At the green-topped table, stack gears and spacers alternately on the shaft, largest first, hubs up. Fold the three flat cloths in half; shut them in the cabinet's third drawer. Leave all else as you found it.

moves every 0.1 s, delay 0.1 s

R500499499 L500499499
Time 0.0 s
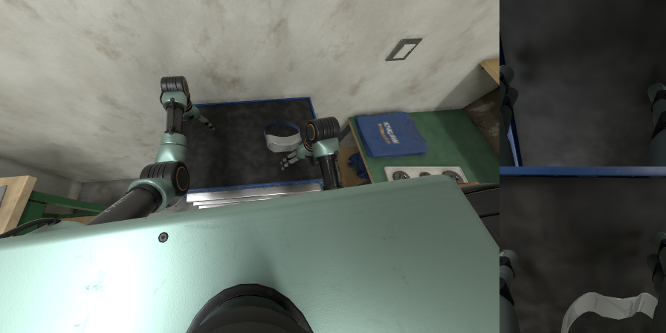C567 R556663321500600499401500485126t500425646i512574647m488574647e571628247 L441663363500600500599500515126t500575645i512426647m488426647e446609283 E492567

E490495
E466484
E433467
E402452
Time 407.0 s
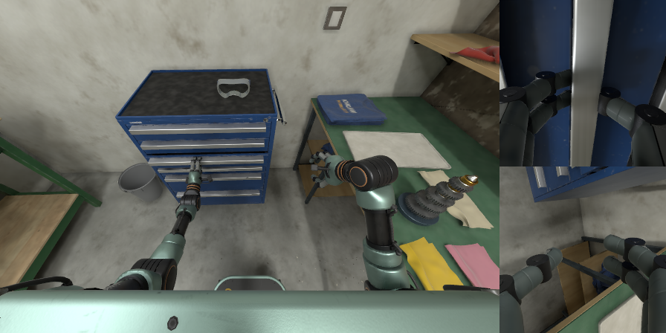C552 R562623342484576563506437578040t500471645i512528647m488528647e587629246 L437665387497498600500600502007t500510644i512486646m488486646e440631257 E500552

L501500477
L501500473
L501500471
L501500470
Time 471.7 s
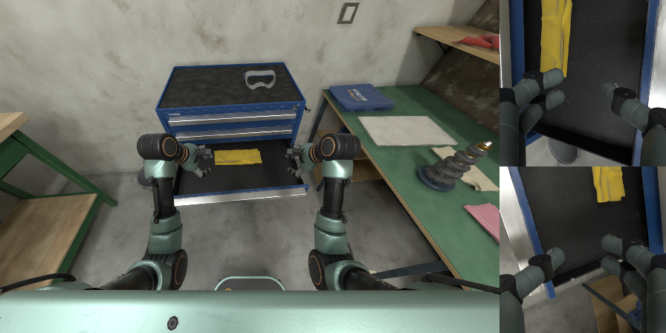C552 R542625352472584547507453588036t500473645i512526647m488526646e556628264 L462625352528584547508547412035t500527646i512473647m488474647e447628264 E500552

B519499447
B521499442
B522499438
B524499433
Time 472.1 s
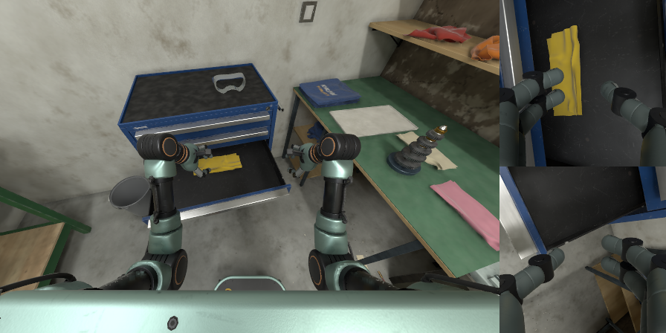C552 R542625352472584547507453588036t500473645i512526647m488526646e556628264 L462625351528584547508547412035t500527646i512474647m488474647e447628264 E500552

B526499429
B528498425
B529498422
B529498420
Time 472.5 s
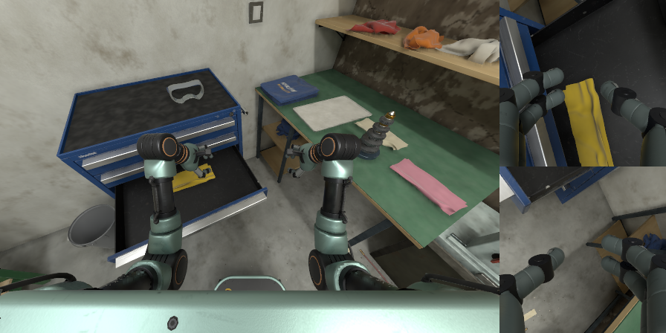C552 R542625352472584547507453588036t500473645i512526647m488526646e556628264 L462625352528584547508547412035t500527646i512473647m488474647e447628264 E500552

B529498419
B530497417
B530497418
B529498418
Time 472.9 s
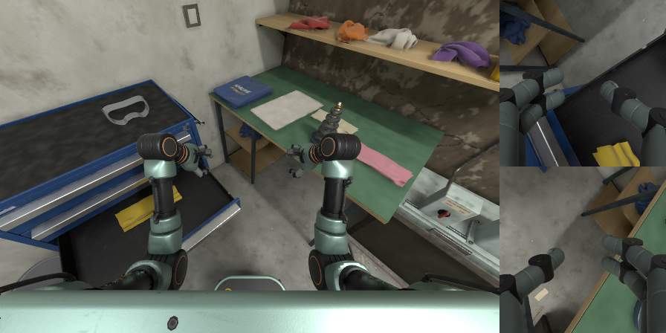C552 R542625352472584547507453588036t500473645i512526647m488526646e556628264 L462625351528584547508547412035t500527646i512473647m488474647e447628264 E500552

B530498416
B530498418
B530498420
B529498421
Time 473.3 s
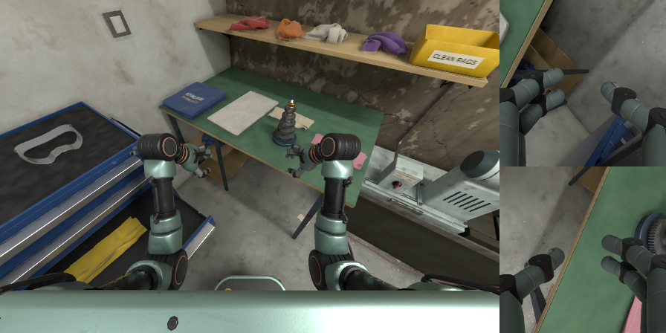C552 R542625352472584547507453588036t500473645i512526647m488526646e556628264 L462625351528584547508547412035t500527646i512473647m488474647e447628264 E500552

B527498424
B525498429
B524498433
B524499435
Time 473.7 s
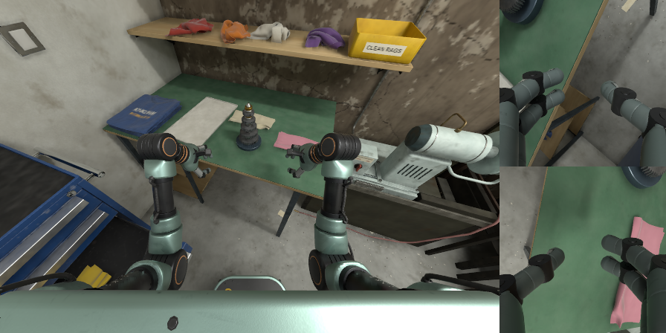C552 R542625351472584547507453588036t500473645i512526647m488526646e556628263 L462625351528584547508547412035t500527646i512473647m488474647e447628263 E500552

B522499439
B519499447
B518499451
B516500457
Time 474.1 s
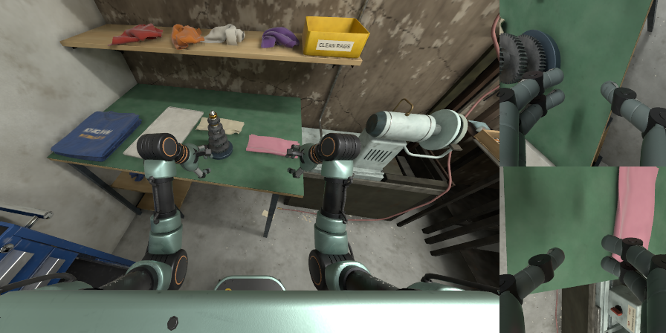C552 R542625351472584547507453588036t500473645i512526647m488526646e556628263 L462626351528584547508547412035t500527646i512473647m488474647e447628263 E500552

B513500463
B511500470
B509500477
B506500482
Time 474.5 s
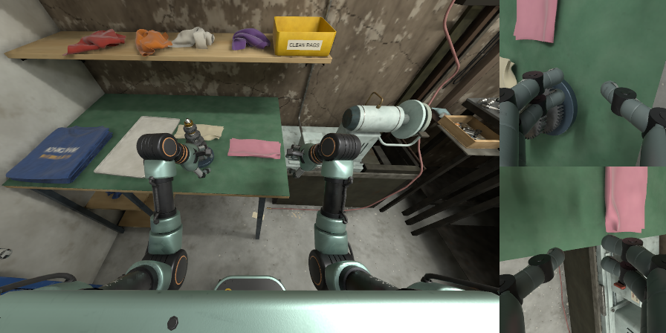C552 R542625351472584547507453588036t500473645i512526647m488526646e556628263 L462625351528584547508547412035t500527646i512474647m488474647e447628263 E500552

B503500489
hold
hold
hold
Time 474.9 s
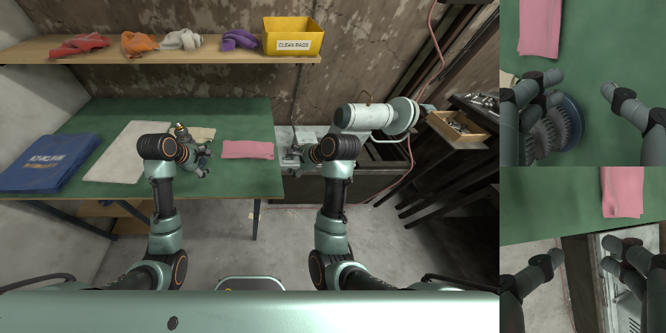C552 R542625351472584547507453588036t500473645i512526647m488526646e556628263 L462625351528584547507547412035t500527646i512473647m488474647e447628264 E500552

hold
hold
R499500503499500500500 L502500503499500500500
R498501508498500499500 L504500507498500501500
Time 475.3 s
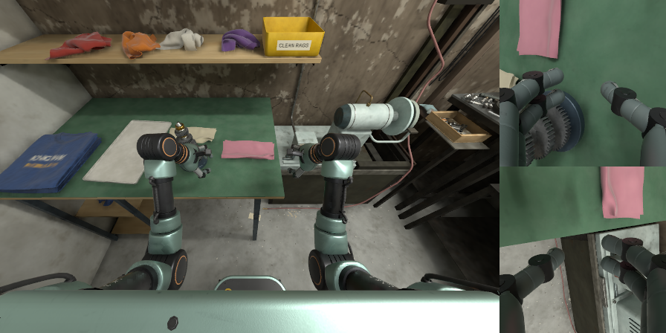C552 R542625352472584547507453588036t500473645i512526647m488526646e556628264 L462625351528584547508547412035t500527646i512474647m488474647e447628264 E500552

R497502513496500499500 L506501511497501502500
R497504516495500499500 L508503515495501502500
R495506521494501498500 L510504519494501503500
R492507524492501497500 L511505522494501503500
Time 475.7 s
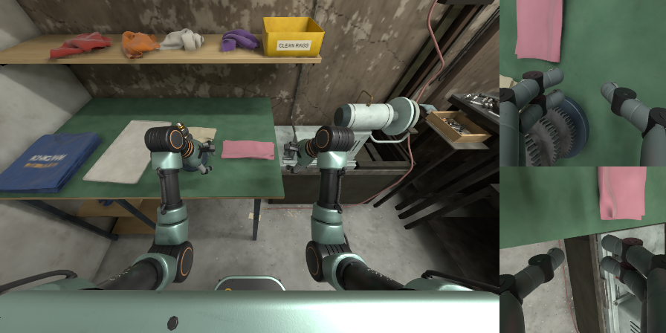C552 R541627357473586542507458590036t500473645i512526647m488526646e554625270 L464627356527587542506542410035t500527646i512474647m488474647e451625270 E500552

R490508524492500497500 L511507524493501503500
R488509524492500497500 L511509525492502504500
R487510523491500496500 L510510524491501505500
R486511522490500494500 L509511524491501505500
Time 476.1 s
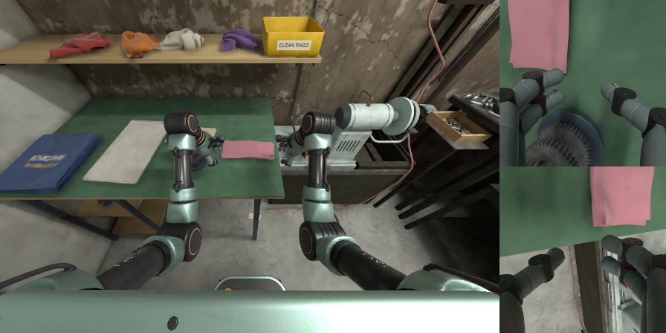C552 R537631368477592531505469595036t500473645i512526647m488526646e550618281 L469630367523592531502532405035t500527646i512474647m488474647e456618280 E500552

R485513520491500494500 L507513522491500506500
R484513517491500494500 L506514520491500506500
R486511513492500495500 L505512517492500505500
R488509510494500496500 L504510513493500505500
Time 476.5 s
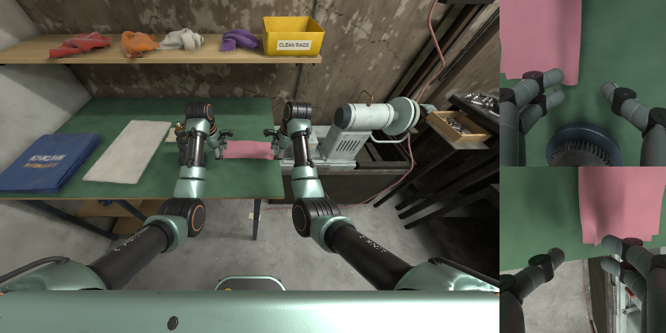C552 R530637377486598516503484599036t500473645i512526647m488526646e545607292 L472637377515597517499517401035t500527646i512473647m488474647e458607292 E500552

R490507507496500497500 L503508509495500504500
R493504504497500498500 L502505506497500502500
R497502501 L500502503499500501500
hold
